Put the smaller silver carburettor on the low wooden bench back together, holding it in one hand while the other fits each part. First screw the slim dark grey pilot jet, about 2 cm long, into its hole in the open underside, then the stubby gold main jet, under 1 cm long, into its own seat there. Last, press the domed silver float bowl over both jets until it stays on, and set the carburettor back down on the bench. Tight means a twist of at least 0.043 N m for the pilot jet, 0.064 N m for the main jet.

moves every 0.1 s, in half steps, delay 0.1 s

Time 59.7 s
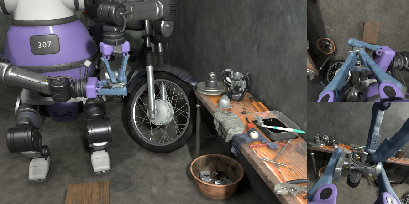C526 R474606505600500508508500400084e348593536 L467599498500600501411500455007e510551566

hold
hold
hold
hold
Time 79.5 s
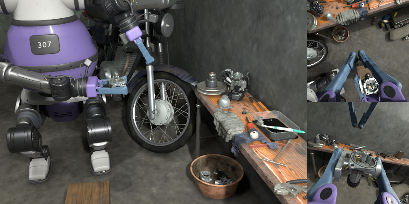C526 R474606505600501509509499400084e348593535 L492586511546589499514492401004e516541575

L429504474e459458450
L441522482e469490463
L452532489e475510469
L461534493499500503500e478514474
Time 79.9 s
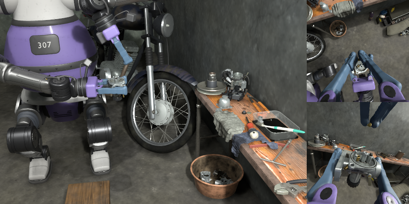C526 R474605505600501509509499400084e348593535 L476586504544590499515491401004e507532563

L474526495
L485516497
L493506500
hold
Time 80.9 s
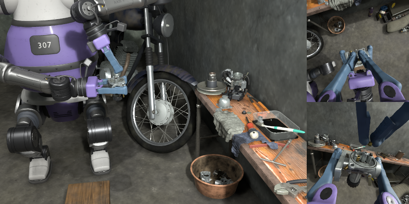C526 R474605505600501509509499400084e348593535 L469593503543590498515491401004e504535558

L501514502
L500510500
L500506500
hold
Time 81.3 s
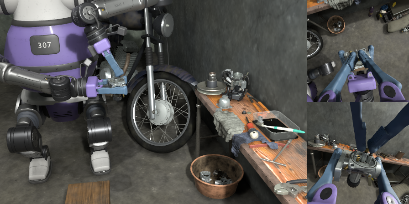C526 R474605505600501509509499400084e348593535 L469595503543590498515491401004e504537558

hold
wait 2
L499500503
hold
hold
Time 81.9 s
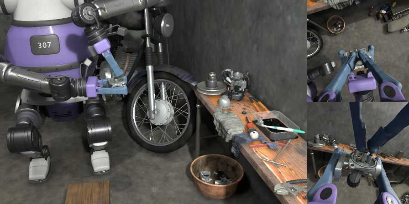C526 R474605505600501509509499400084e348593535 L469596503543590498515491401004e504537558

hold
L500500500499500498510
hold
hold
hold
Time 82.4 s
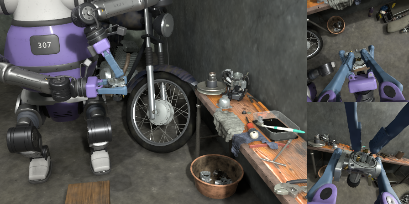C526 R474605505600501509509500400084e348593535 L469596504544590498515490402016e504537558

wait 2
L499498498499494505500
L497496499496486514500
L496498500492474526500
L493498500489462537500
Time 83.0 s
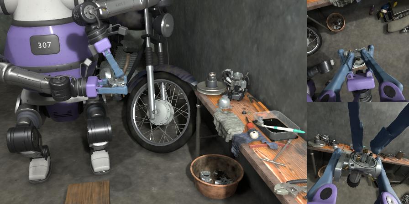C526 R474605505600500509509499400084e348593535 L469595503540592499520490403016e505537559

L493500500489450544500
L490502499490440543500
L492502498494432534500e518512527
L493500495497426523500
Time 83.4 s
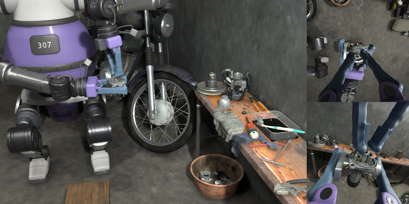C526 R474605505600501509509499400084e348593535 L467595503510599500557494418016e511541566

L494500494498424513500
L497500495498420504500
L499500494500420500500e498496497
L500500493500426500500
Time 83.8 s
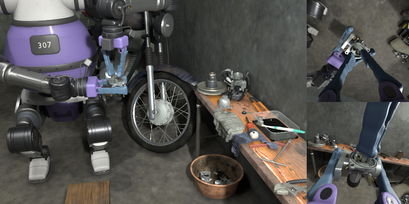C526 R474605505600501509509499400084e348593535 L466595502499600499593501464016e512543568

L501502495500440500500
L501504497500456500500
L501504497500474500500
L502502499500490500500
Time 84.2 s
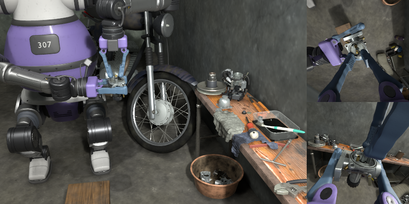C526 R474605505600501509509499400084e348593535 L466596501499600499599501510016e512542568

L500502500
hold
hold
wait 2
L501502502
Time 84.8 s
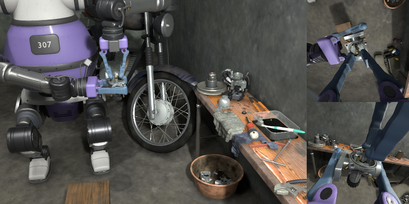C526 R474605505600501509509499400084e348593535 L466596501499600499599501514016e512543567

L499506503500502500500
L499506503
L500504500
L500504500
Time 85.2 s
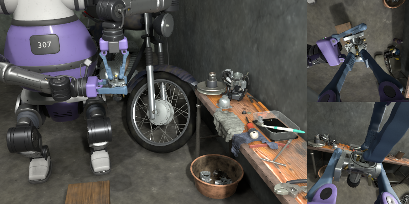C526 R474605505600501509509499400084e348593535 L466597501499600499599501514016e512543568

hold
hold
hold
L500498500
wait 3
L500500500500500500491
hold
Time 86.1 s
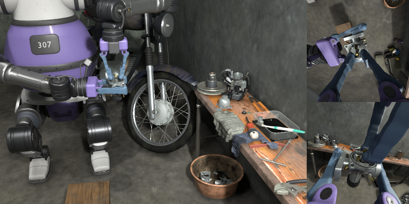C526 R474605505600501509509499400084e348593535 L466598501499600499599501514016e512543568

hold
hold
L500500500500500500497
hold
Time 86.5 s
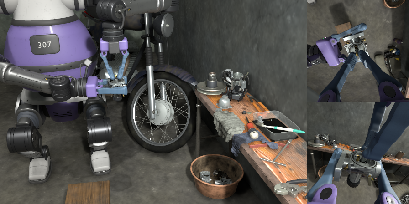C526 R474605505600501509509499400084e348593535 L466598501499600499599501514006e512543568

hold
hold
L500496500496500500500
L500492500490500499500
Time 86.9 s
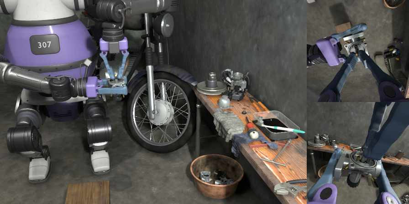C526 R474605505600501509509499400084e348593535 L466597501499600499599501514005e512543568

L500490500480500498500
L500490500467500496500
L501492497455498494500e531496549
L501494497447498492500
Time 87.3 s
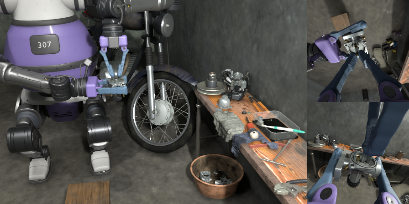C526 R474605505600501509509499400084e348593535 L466595501502598479599501514005e515543573

L501494497442498492500
L502494499440500493500
L500496500442500492500
L500496500442500492500
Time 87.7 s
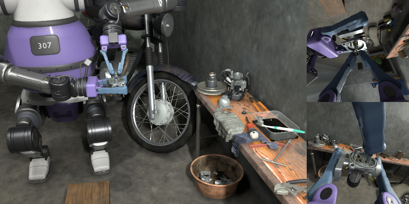C526 R474605505600501509509499400084e348594535 L467594500508579439599501514005e521545586

L500494500439500491500
L500492500441500490500
L500492500447500492500
L500494500455500494500e498526513
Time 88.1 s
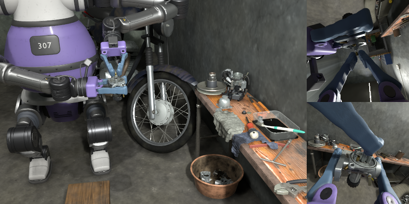C526 R474605505600501509509499400084e348594535 L466593501512549414599501514005e524553594

L500496500467500496500
L500496500480500498500
hold
L500498500497500499500
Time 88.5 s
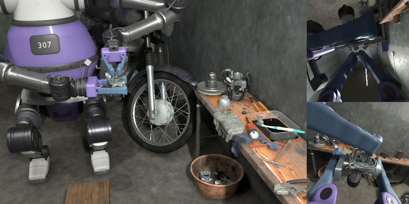C526 R474605505600501509509499400084e348593535 L466593501513526404599501514005e523558597

hold
hold
L500502500
L500504500
L500504500
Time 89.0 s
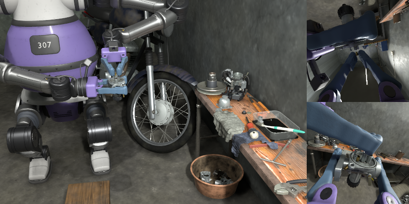C526 R474605505600501509509499400084e348593535 L466593501513525404599501514005e523558597

L500502500
L500502500
hold
hold
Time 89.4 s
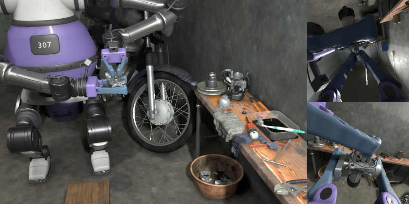C526 R474605505600501509509499400084e348593535 L466593501513525404599501514005e523558597

hold
L500500500
L502502499
L502504499
L500504500
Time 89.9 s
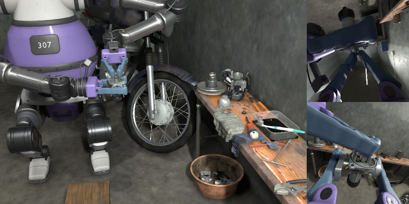C526 R474605505600501509509499400084e348593535 L466594501513525404599501514005e523558597

L500504500
hold
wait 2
L500502500500500500508
L502500499
